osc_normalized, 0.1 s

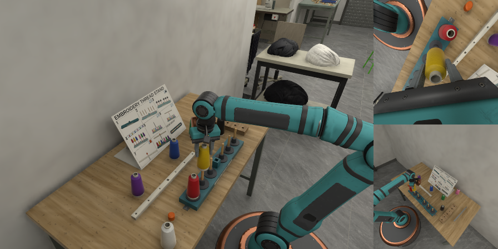R 406 12 215, 0 -1 -100, 77 63 0, 48. Base. Camera 127 733 883, 37 -74 -57, -89 -45 1

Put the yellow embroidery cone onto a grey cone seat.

[0.000, 0.000, -0.086, 0.000, 0.000, 0.000, 0.32, 0.000, 0.000, 0.000]
